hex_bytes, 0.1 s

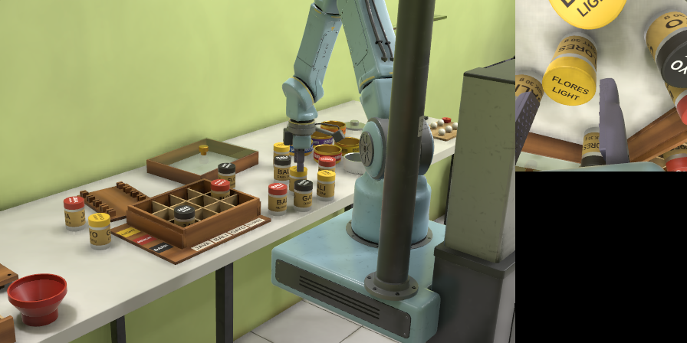R 114 608 1666, 0 100 0, 6 0 -100, 55. Base. Camera 1453, 1 35 94, 100 -1 0

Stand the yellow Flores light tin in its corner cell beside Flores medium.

7FC7E98458008008003AE800800800
